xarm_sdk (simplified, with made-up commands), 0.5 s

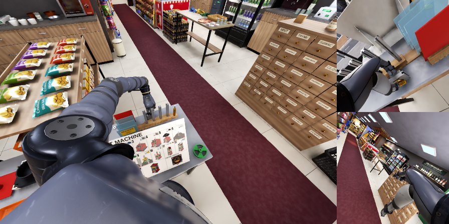R 460 -370 476, 52 24 -82, 74 35 57, 96, tips 15 -12 123, 21 106 124, 4 106 125, -13 107 122, -28 104 102. L 453 474 64, 0 0 -100, 54 84 0, 28, tips 15 -25 124, 23 -68 126, 6 -68 125, -10 -40 66, -21 -40 59. Base. Head 36 52. Camera 111 44 736, 50 36 -79, 58 -81 0
right.set_servo_cartesian([459.6, -369.9, 475.9, 145.0, 0.1, 115.1])
right.set_gripper_position(850)
right.move_thumb(15.0, -12.1, 123.1)
right.move_index(21.1, 105.7, 124.2)
right.move_middle(4.0, 106.4, 125.3)
right.move_ring(-12.5, 106.7, 121.6)
right.move_little(-28.1, 104.4, 102.2)
left.set_servo_cartesian([453.2, 473.5, 63.7, -179.9, -0.2, 147.3])
left.set_gripper_position(247)
left.move_thumb(14.8, -25.4, 124.4)
left.move_index(23.5, -68.0, 125.5)
left.move_middle(6.2, -68.5, 125.2)
left.move_ring(-10.1, -40.0, 66.1)
left.move_little(-21.1, -39.5, 59.5)
base.move(0.0, 0.0, 0.0)
head.move(35.8, 52.1)

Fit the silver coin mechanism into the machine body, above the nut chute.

right.set_servo_cartesian([459.2, -369.8, 476.0, 145.0, 0.1, 115.1])
right.move_thumb(14.9, -12.0, 123.1)
right.move_index(21.1, 105.6, 124.3)
right.move_middle(3.9, 106.3, 125.3)
right.move_ring(-12.6, 106.7, 121.6)
left.set_servo_cartesian([453.3, 474.3, 61.2, -180.0, -0.2, 147.3])
left.set_gripper_position(189)
left.move_thumb(14.8, -30.4, 124.4)
left.move_index(23.5, -63.0, 125.5)
left.move_middle(6.1, -63.5, 125.2)
left.move_ring(-10.2, -40.5, 65.5)
left.move_little(-20.8, -39.5, 59.6)
